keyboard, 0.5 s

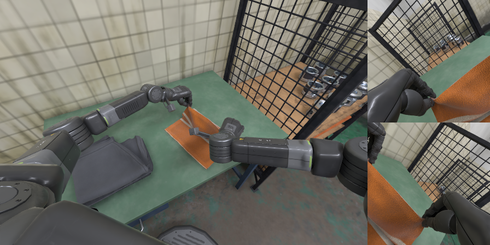R 178 533 407, 19 92 34, 44 -39 81, 0, tips 16 43 125, 21 54 126, 5 48 125, -13 47 122, -28 49 109. L 24 536 586, 33 92 22, -75 40 -53, 0, tips 13 -41 124, 22 -52 126, 3 -48 126, -12 -47 122, -27 -48 109. Base. Head 20 49. Camera 1480, 0 75 66, 100 0 0

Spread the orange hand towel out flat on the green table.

R> a26 f34 s26 i2 l1 L> a25 f33 s23 i1 l2
